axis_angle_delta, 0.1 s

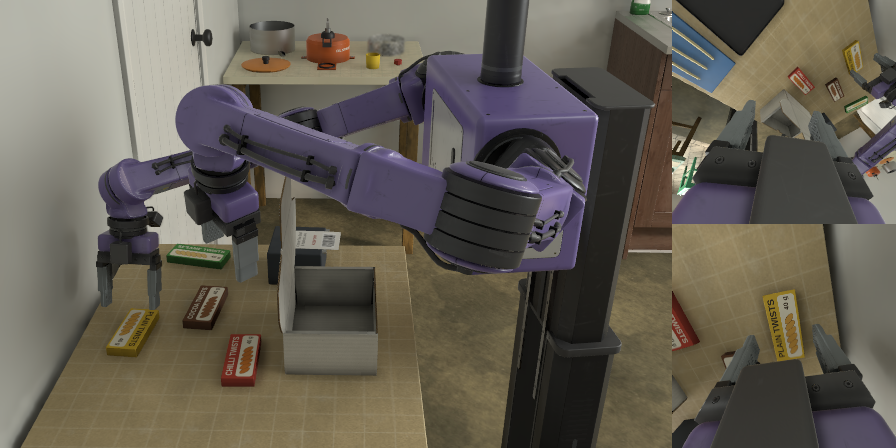R 664 -86 75, 6 25 -97, 98 -22 0, 78. L 465 205 325, 0 -26 -97, 50 -84 23, 78. Base. Camera 412 1097 816, -9 -89 -46, -99 10 0

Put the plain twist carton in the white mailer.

right position: 0.0 0.1 -2.7; rotation: -0.22 0.60 -0.77 0.1
left position: 0.0 0.0 0.0
base: 0.0 0.0 0.0
